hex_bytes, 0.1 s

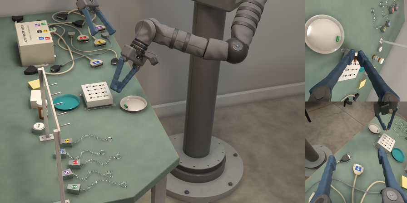R -181 981 1941, 51 62 -59, -46 -38 -80, 124. L -109 1046 1608, -47 75 -47, -60 -66 -45, 7. Camera 1128, 2 57 82, 100 -3 0

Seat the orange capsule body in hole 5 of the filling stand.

8008008008008008000007DA8528417138909E0EF7
